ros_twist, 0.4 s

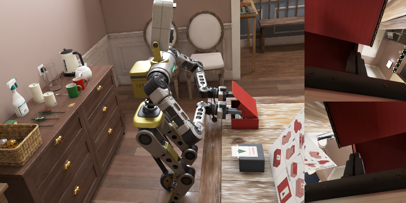R 463 -56 111, 99 -2 -12, 2 100 1, 2. L 466 142 110, 99 0 -12, 0 100 -1, 2. Base. Camera 396 -1500 996, -25 85 -47, 97 20 -15

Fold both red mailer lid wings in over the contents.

right_twist: {linear: {x: 0.000, y: 0.000, z: 0.000}, angular: {x: 0.00, y: 0.00, z: 0.00}}
right_gripper: {position: 0.000}
left_twist: {linear: {x: -0.001, y: -0.001, z: 0.001}, angular: {x: 0.01, y: -0.01, z: -0.01}}
left_gripper: {position: 0.024}
cmd_vel: {linear: {x: 0.000, y: 0.000}, angular: {z: 0.000}}
